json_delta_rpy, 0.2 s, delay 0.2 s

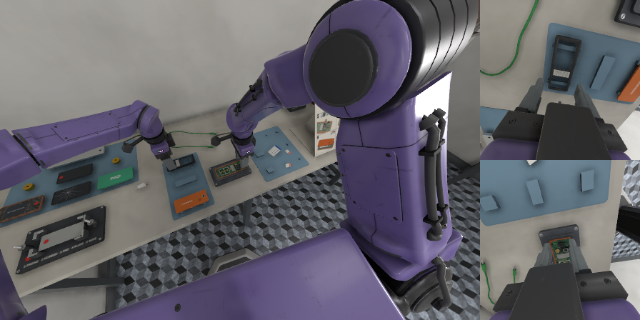R 466 -135 901, 0 0 -100, -99 -11 0, 36. L 550 133 903, 0 -1 -100, -99 -12 0, 62. Base. Head -17 54. Camera 119 -21 1412, 56 -17 -81, -29 -96 0

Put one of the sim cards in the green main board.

{"right": {"position": {"x": 0.1, "y": 0.0, "z": 7.0}}, "left": {"position": {"x": 0.1, "y": 0.1, "z": 6.9}}}
